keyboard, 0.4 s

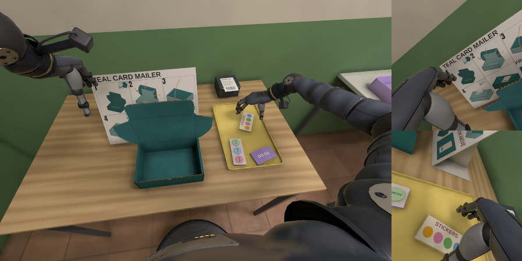R 257 562 508, -1 100 -1, -94 0 35, 96, tips 15 -9 124, 21 102 125, 4 103 125, -13 103 122, -28 101 104. L -284 286 324, 0 100 0, 25 0 -97, 96, tips 15 12 123, 21 -106 124, 4 -106 125, -13 -107 122, -28 -104 102. Base. Head -15 54. Camera 1411, 0 81 59, 100 0 0

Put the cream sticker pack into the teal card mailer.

R> d1 f4 w1 x2 thumb 0 3 0 index 0 -1 0 middle 0 -2 0 ring 0 -2 0 little 0 -2 1
